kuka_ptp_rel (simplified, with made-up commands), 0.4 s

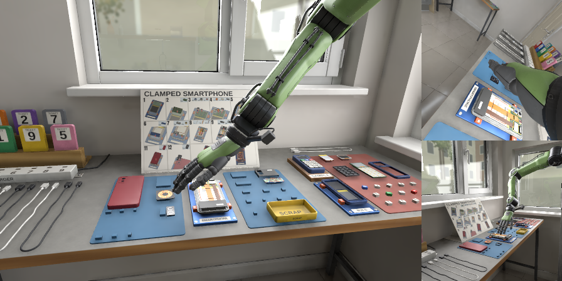R joints -53 70 106 -17 70, 283 -427 63, 0 0 -100, 100 -1 0, 21, tips 58 100 78, 23 133 107, 4 139 115, -17 136 106. Torso joints 785. Base. Camera 383 94 375, -16 -93 -32, -99 17 2

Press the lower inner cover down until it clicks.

GRIP(0.0)
SET_thumb({thumb_x -35.2, thumb_y -47.3, thumb_z -0.6})
SET_index({index_x -1.1, index_y -63.8, index_z 5.6})
SET_middle({middle_x 2.3, middle_y -69.8, middle_z -43.1})
SET_ring({ring_x 6.3, ring_y -82.2, ring_z -45.1})
